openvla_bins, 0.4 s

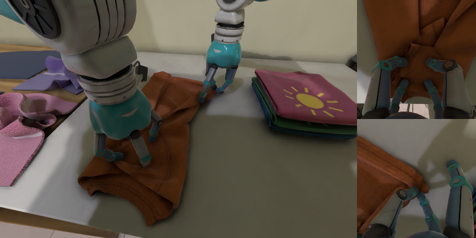R 111 -93 398, 0 70 72, 76 47 -46, 0, tips 0 -4 124, 76 0 121, 0 9 125, -76 0 121. L -82 52 260, -1 70 72, 81 -41 42, 53, tips 0 33 123, 33 0 123, 0 -33 123, -33 0 123. Base. Head 9 46. Camera 243, 0 -70 -72

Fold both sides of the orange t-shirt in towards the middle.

126 119 123 128 123 123 0 128 128 128 128 128 128 128 128 128 128 128 128 128 128 128 128 128 128 108 128 128 128 128 128 128 128 128 128 128 128 128 128 128 128 128 128
